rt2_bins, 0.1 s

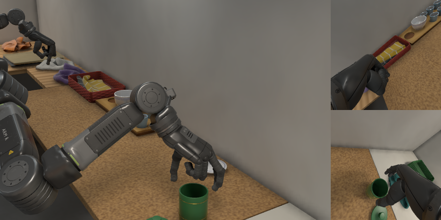R 269 -697 109, 4 3 -100, 44 -90 -1, 83, tips 15 -2 124, 24 96 126, 6 96 125, -10 40 66, -21 39 60. L 539 353 153, -5 -9 -99, -90 44 0, 0, tips 21 -44 81, 17 -48 125, 6 -43 74, -10 -40 66, -22 -39 60. Base. Camera -392 -1237 602, 68 65 -35, 69 -72 0

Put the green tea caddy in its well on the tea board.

0 128 128 128 128 128 128 35 128 128 128 128 128 128 128 128 128 128 128 128 128 128 128 128 128 128 128 128 128 255 128 128 128 128 128 128 128 128 128 128 128 128 128 128 128 128 128 128
